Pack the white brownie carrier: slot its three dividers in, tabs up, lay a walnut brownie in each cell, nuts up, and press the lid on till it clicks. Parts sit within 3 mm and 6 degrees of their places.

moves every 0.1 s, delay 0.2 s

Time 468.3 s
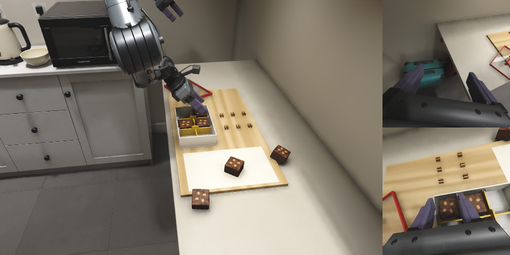C537 R512638464565576508512500401052e472552389 L483603630568568474464500407094e373522622

hold
R501490498
R502481494500502500503
R508483479499506499500
R512491465499510499500
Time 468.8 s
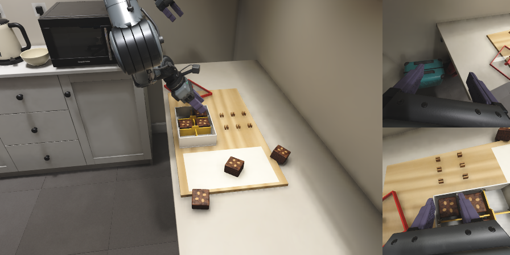C537 R511637464565576508512500401052e472552388 L483603630568568474464500407094e373522622

R515497454500513500500
R517500449500514500500
R518501446500515499500
R518500446500515499500
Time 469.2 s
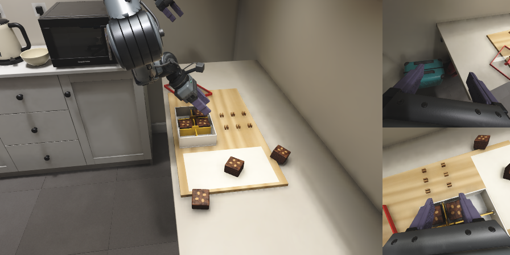C537 R516632450566575499498500400055e473545381 L483603630568568474464500407094e373522622

R518500446500515499500
R517501447500515499500
R516502448500515500500
R516502450500514500500
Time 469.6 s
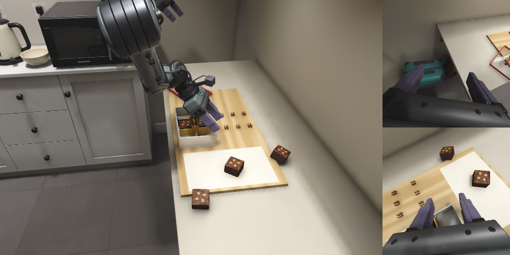C537 R524632426565574484475500403055e473535372 L483603630568568474464500407094e373522622

R513507459500512500500
R509512469500510500500
R506514480500506500500
R504512487500503500500
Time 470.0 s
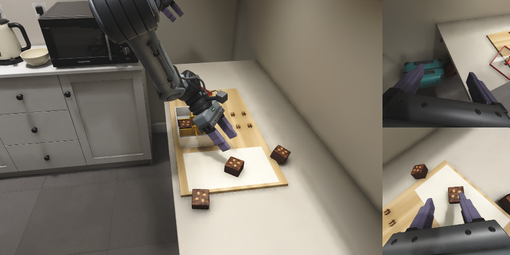C537 R531635402560574469454500411055e473527367 L484603630568568474464500407094e373522622

R502506493499502500500
hold
hold
hold
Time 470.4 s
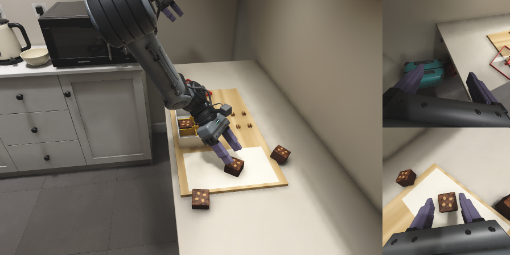C537 R532639397558574466450500414055e472529367 L483603630568568474464500407094e373522622

R502505499
R504510498
R505511497
R506510497
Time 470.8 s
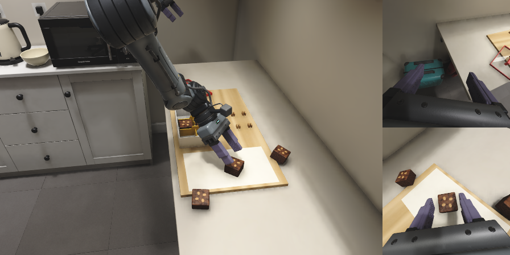C537 R533640397558574466450500414055e472529368 L483603630568568474464500407094e373522622

R505508497
R503506498
hold
hold
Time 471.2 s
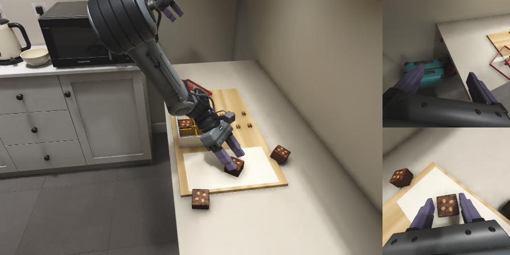C537 R535644396558574466450500414055e471533370 L483603630568568474464500407094e373522622

R500500500501500500488
hold
hold
hold
